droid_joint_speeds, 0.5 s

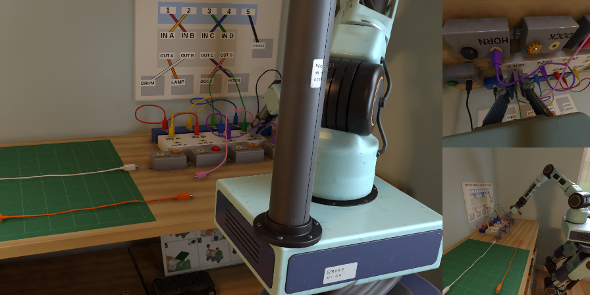R joints 48 51 27 100 75 11 -121, 662 -185 64, 66 17 -73, -25 97 0, 12. Torso joints 350. Base. Camera -597 453 501, 87 -37 -34, -37 -93 6

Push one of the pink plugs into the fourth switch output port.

[0.03, 0.07, 0.05, -0.02, 0.02, -0.04, -0.07, 1.00, -0.001, 0.000, 0.000, 0.000]
